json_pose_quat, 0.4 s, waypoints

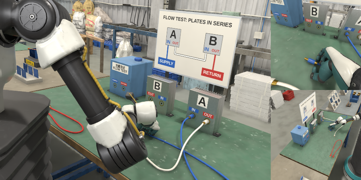R 438 -398 817, 30 40 -87, 79 -61 0, 14, tips 17 26 106, 18 67 108, 6 43 75, -10 40 66, -21 39 59. Base. Camera -549 -423 1347, 94 5 -33, 8 -99 7
{"arm": {"position": [0.438, -0.398, 0.817], "rotation": [0.115, -0.867, -0.426, -0.232], "gripper": 0.014, "thumb": [0.017, 0.026, 0.106], "index": [0.018, 0.067, 0.108], "middle": [0.006, 0.043, 0.075], "ring": [-0.010, 0.040, 0.066], "little": [-0.021, 0.039, 0.059]}, "base": [0.000, 0.000, 0.000]}

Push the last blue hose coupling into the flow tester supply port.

{"arm": {"position": [0.438, -0.398, 0.815], "rotation": [0.115, -0.867, -0.426, -0.233], "gripper": 0.005, "thumb": [0.017, 0.031, 0.106], "index": [0.019, 0.059, 0.108], "ring": [-0.010, 0.040, 0.067]}}
